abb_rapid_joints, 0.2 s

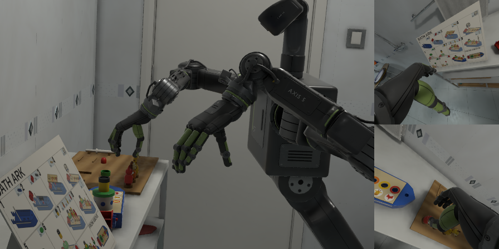R joints 93 53 -95 127 52 -84 88, 454 -189 128, 1 0 -100, 98 -19 1, 38, tips 16 22 124, 21 73 125, 4 77 125, -12 78 122, -28 80 109. L joints 96 104 -59 138 86 -94 52, 296 401 268, 0 0 -100, -94 -35 0, 96, tips 15 12 123, 21 -106 124, 4 -106 125, -13 -107 122, -28 -104 102. Torso joints 411. Base. Camera 456 1646 613, -10 -97 -21, -99 8 6
T_ROB_R: MoveAbsJ [92.9,53.2,-94.7,127.2,52.5,-84.4,87.9], vmax, fine, tool0;
T_ROB_R: g_MoveTo 37.8;
T_ROB_R: Set_thumb [15.5,22.2,123.7];
T_ROB_R: Set_index [21.0,73.2,124.7];
T_ROB_R: Set_middle [4.4,76.8,124.9];
T_ROB_R: Set_ring [-12.2,77.9,121.9];
T_ROB_R: Set_little [-27.5,80.2,109.2];
T_ROB_L: MoveAbsJ [95.7,103.9,-59.0,137.7,86.4,-93.6,51.7], vmax, fine, tool0;
T_ROB_L: g_MoveTo 96.0;
T_ROB_L: Set_thumb [15.0,12.0,123.1];
T_ROB_L: Set_index [21.1,-105.6,124.2];
T_ROB_L: Set_middle [4.0,-106.2,125.3];
T_ROB_L: Set_ring [-12.5,-106.9,121.5];
T_ROB_L: Set_little [-28.1,-104.4,102.2];
Set_torso [410.9];
Set_base [0.0,0.0,0.0];

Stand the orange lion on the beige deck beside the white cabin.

T_ROB_R: MoveAbsJ [91.2,65.2,-95.0,129.7,51.6,-76.1,77.2], vmax, fine, tool0;
T_ROB_R: g_MoveTo 45.9;
T_ROB_R: Set_thumb [14.6,16.2,124.3];
T_ROB_R: Set_index [21.1,77.4,125.3];
T_ROB_R: Set_middle [4.4,76.7,124.7];
T_ROB_R: Set_ring [-12.2,77.7,121.9];
T_ROB_L: MoveAbsJ [95.6,104.0,-59.1,137.7,86.3,-93.6,51.7], vmax, fine, tool0;
Set_base [0.0,-0.1,0.0];
